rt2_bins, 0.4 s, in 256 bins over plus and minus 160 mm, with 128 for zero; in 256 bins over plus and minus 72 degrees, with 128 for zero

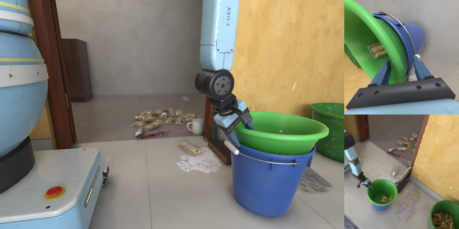R 820 -18 299, 57 17 -80, -77 -23 -60, 60. Camera 494 -542 534, 16 95 -28, 99 -17 0

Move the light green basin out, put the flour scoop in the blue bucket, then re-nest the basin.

0 103 120 163 128 128 128 0
